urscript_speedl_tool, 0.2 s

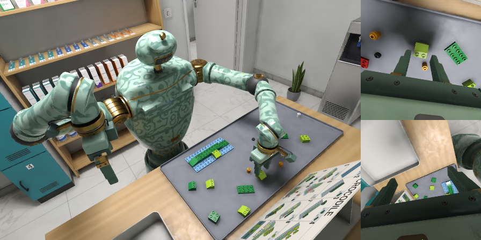R -238 390 341, -1 100 0, -36 0 93, 110. L 240 689 497, -1 100 0, -85 0 -53, 42. Base. Camera 1542, -8 62 78, 99 13 0

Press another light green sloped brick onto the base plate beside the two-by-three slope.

speedl(in_tool([0.000, 0.000, 0.000, 0.00, 0.00, 0.00]), a=5) # right
rq_move(0) # right
speedl(in_tool([0.000, 0.000, 0.000, 0.00, 0.00, 0.00]), a=5) # left
rq_move(157) # left
set_base([0.000, 0.000, 0.00])
